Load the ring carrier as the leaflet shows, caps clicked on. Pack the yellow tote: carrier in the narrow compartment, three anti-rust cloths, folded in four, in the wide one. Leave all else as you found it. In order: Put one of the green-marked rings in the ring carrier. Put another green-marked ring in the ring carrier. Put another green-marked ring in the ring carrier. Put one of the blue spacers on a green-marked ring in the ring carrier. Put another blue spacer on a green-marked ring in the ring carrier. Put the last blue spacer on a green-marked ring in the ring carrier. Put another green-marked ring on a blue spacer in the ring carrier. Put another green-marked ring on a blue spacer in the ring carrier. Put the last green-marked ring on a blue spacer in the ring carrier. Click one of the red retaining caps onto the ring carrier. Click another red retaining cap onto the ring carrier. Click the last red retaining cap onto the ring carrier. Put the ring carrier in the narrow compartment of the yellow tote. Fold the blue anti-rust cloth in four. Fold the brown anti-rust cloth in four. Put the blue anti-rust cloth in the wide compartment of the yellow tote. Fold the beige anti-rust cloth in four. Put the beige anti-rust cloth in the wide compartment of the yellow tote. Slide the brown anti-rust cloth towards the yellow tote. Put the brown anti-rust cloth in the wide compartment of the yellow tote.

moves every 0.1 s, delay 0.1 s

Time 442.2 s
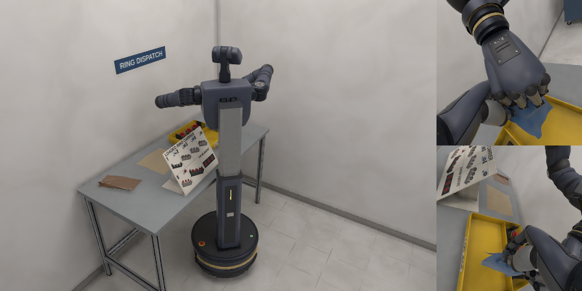C531 R495759784494599513409500459000t515539624i521551625m507550626r488548622l472549609e588673787 L487760799501600496409500458000t515460624i522447626m504449625r487453621l473451609e403712742

R502508507500490500500 L496507504501490500500
R502509508500490500500 L496508504501490500500
R502509508500490500500 L497509504500490500500
R502509508500490500500 L497509504500490500500
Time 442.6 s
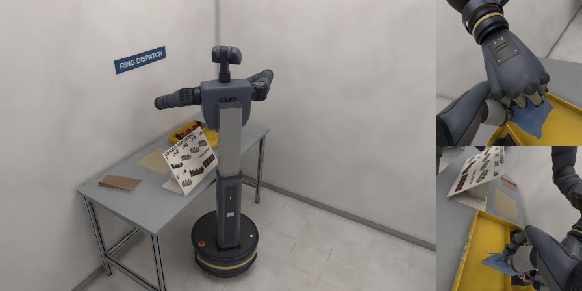C531 R496763787492599512416500445000t515539624i521551625m507550626r488548622l472549609e589682787 L486763801502600497417500445000t515460624i522447626m504449625r487453621l473451609e402714740

R502509508500490500500 L497509504500490500500
R502509507500490500500 L497509504500490500500
R501509507500490500500 L497509503500490500500
R501509506500491499500 L497508503500491500500
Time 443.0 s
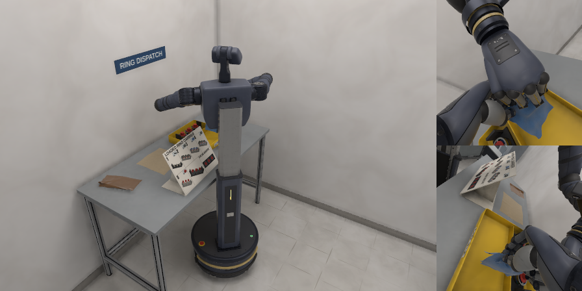C531 R497767790490599510425500433000t515539624i521551625m507550626r488548622l472549609e588688787 L485767803502600497426500433000t515460624i522447626m504449625r487453621l473451609e403717739

R502509505500492499500 L498508502500492501500
R502512505500493500500e493506501 L498511502501493501500
R502515505500494500500 L498515502501494500500
R501517505500495500500 L498517501500495500500
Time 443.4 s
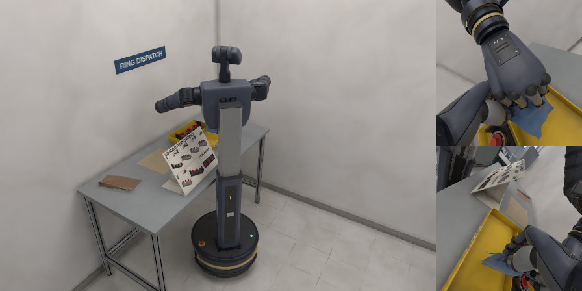C531 R497771793490599509434500424000t515539624i521551625m507550626r488547622l472549609e584692787 L484771804502600498435500424000t515460624i522447626m504449625r487453621l473451609e403720738

R501518503500495500500 L498517501500495500500
R500518501501496500500 L498518499500496500500
R500516500501496499500 L497516498500496500500
R499510499 L498509498
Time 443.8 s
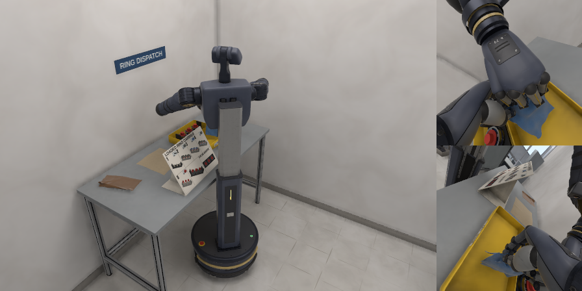C531 R497779794489599508440500420000t515539624i521550625m507550626r488548622l472549609e581698787 L483779804502600498440500420000t515460624i522447626m504449625r487453621l473451609e405724736

hold
hold
L500500500
hold
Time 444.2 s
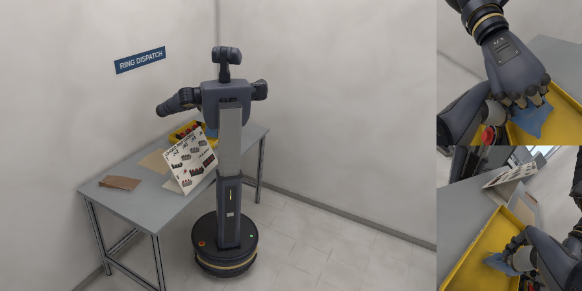C531 R497781794489599509442501419000t515539624i521551625m507550626r488547622l472549609e580699787 L482781804503600498442500419000t515460624i522447626m504449625r487453621l473451609e405725735

hold
hold
hold
R499505497 L498505497501500499500e496499497
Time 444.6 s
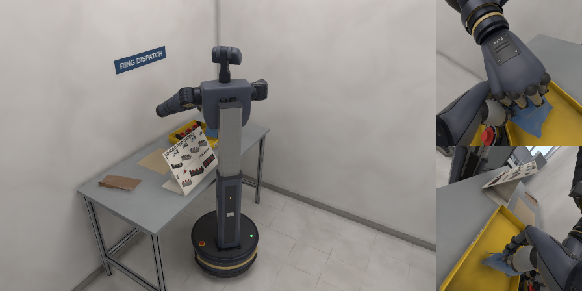C531 R497781794489599509442501419000t515539624i521551625m507550626r488548622l472549609e580699787 L482781804502600498442500419000t515460624i522447626m504449626r487453621l473451609e405725735

R497511494501500499500 L496510494502500499500
R495513491502500499500 L494512491502500499500
R493511489502500499500 L493512490502500499500
R492510488502500499500e492501501 L491511488502500499500
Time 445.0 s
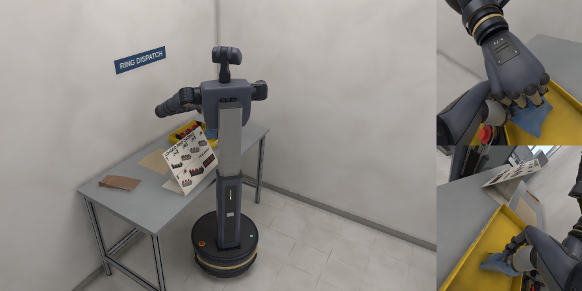C531 R496785792490599510442502419000t515539624i521551625m507550626r488548622l472549609e578701787 L481785802504600500442502419000t515460624i522447626m504449625r487453621l473451609e403726732

R492510487502500498500e490498502 L491509487502500499500
R492509486502500498500 L491508487502500498500
R492508485502500499500 L491508486502500498500
R491507486503500499500 L491508486502500499500
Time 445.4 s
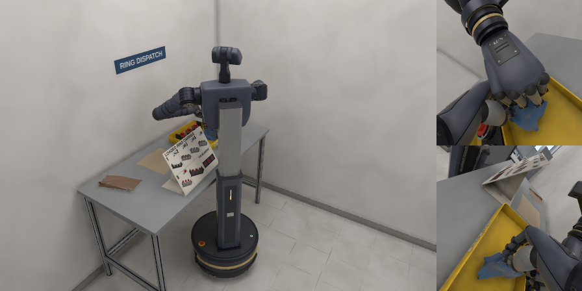C531 R492789787492599513442506419000t515539624i521551625m507550626r488548622l472549609e574701787 L478789796506600503442506419000t515460624i522447626m504449625r487453621l473451609e399728726

R491508485 L490508486502500499500
R491508485502500499500 L491507486502500498500
R491508486502500498500 L490508486502500498500
R492508486502500498500 L491508486502500499500
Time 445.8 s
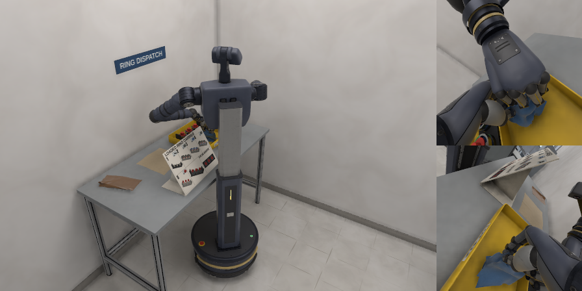C531 R489792781494599516442509419000t515539624i521551625m507550626r488548622l472549609e570702788 L474793790508600506442509419000t515460624i522447626m504449625r487453621l473451609e396729718

R492509486502500499500 L491509486502500499500
R492510487502500499500 L491510487502500499500
R492510487502500499500 L492511488502500499500
R493511487502500499500e490509497 L492511488502500499500
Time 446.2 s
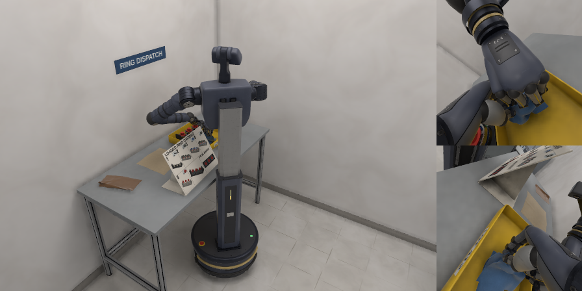C531 R485796775496598519442513419000t515539624i521551625m507550626r488548622l472549609e564702788 L470796785509599509442513419000t515460624i522447626m504449625r487453621l473451609e393729711

R492511487502500499500e493514495 L492511487502500498500
R492511487502500498500e494517494 L491511487
R492511487502500498500e494517494 L491511488502500499500
R492512487502500499500e494518493 L492511488502500499500
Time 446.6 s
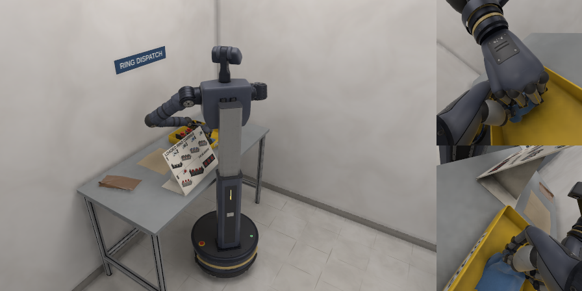C531 R482801770498598522443517420000t515539624i521551625m507550626r488548622l472549609e560707786 L467801779511599512442516420000t515460624i522447626m504449625r487453621l473451609e391730705

R493511488502500499500 L492511488502500499500
R493510488502500499500 L492510488502500499500
R494509489502500499500 L493509489502499499500
R494508490502500499500 L494508490502500498500
